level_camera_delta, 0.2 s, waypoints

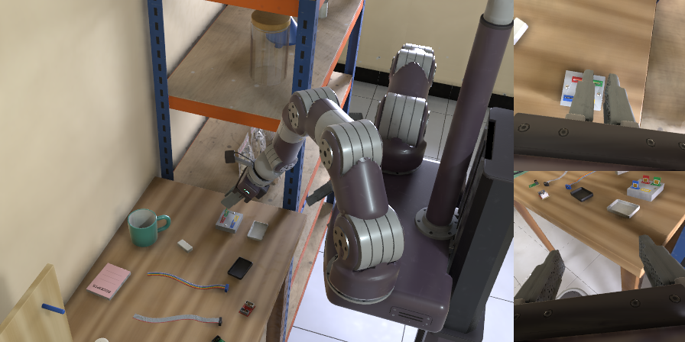R 206 1181 1223, -82 36 -43, -47 -1 88, 94. L -32 1164 1247, -55 82 18, 31 1 95, 17. Camera 2032, 2 65 76, 100 -3 0

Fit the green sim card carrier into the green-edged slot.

R500500500500500500500 L500498499500500500500
